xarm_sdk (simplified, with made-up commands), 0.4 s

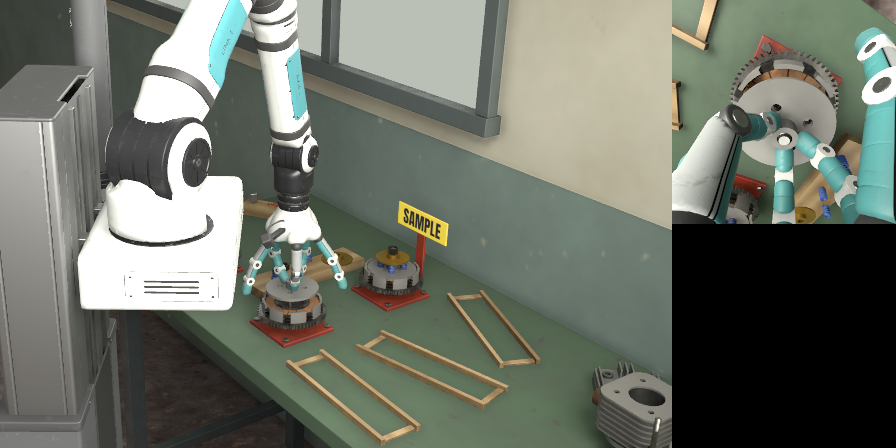R 251 367 103, 0 0 -100, -14 99 0, 20, tips 0 -17 147, 89 -29 145, 10 15 147, -11 15 146, -90 -29 145. Base. Camera 229 -1237 904, 6 92 -39, 100 -5 4
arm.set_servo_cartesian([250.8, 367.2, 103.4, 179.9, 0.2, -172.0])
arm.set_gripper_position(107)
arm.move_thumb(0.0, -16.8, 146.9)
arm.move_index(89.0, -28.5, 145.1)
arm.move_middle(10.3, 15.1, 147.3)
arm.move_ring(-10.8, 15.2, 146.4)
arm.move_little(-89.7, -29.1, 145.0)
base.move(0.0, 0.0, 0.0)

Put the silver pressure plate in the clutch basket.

arm.set_servo_cartesian([250.5, 367.1, 95.7, 179.9, 0.3, -172.0])
arm.set_gripper_position(29)
arm.move_thumb(0.0, -6.7, 141.6)
arm.move_index(89.4, -28.7, 145.0)
arm.move_middle(4.9, 6.7, 142.2)
arm.move_ring(-6.1, 8.6, 142.2)
arm.move_little(-90.0, -29.4, 144.9)
base.move(-0.2, 0.0, 0.0)
